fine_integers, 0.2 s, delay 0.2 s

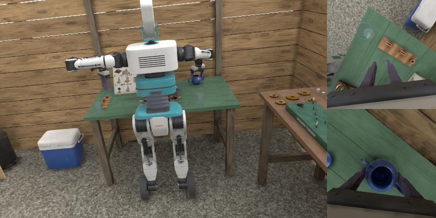R 640 -348 774, 22 13 -97, 51 -86 0, 102. L 310 429 896, 1 -1 -100, 77 63 0, 35. Base. Camera -1606 -114 1619, 89 4 -45, 0 -100 -10
64023,-34823,77383,-29419,-8000,-3865,10200,30983,42938,89551,13399,28332,-38,3452,0,0,0

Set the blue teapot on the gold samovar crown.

63969,-34821,78281,-29432,-8002,-3878,8784,31009,42950,89525,13400,28331,-38,3451,-21,0,0
